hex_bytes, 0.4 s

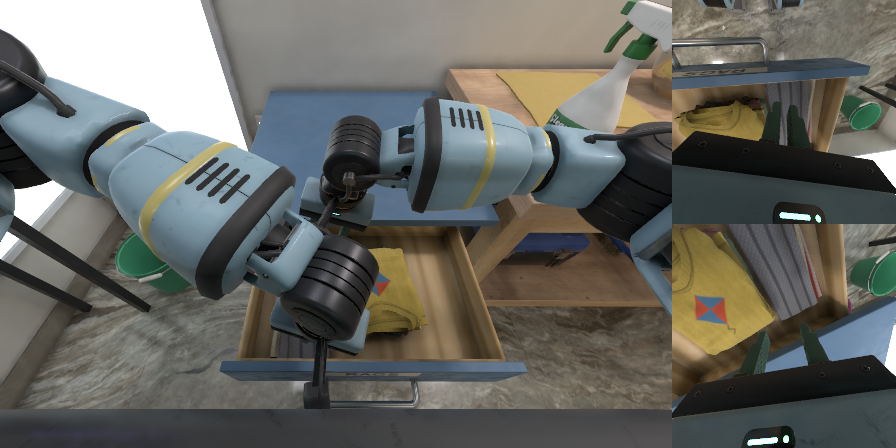R -16 406 296, -18 97 13, -96 -20 17, 43. L -34 424 111, -15 99 5, -95 -15 26, 10. Base. Head 0 52. Camera 574, 0 79 62, 100 0 0

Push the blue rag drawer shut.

7C66766D2820841A688DC8C87177C987D7BBB5CE8D800800800800800
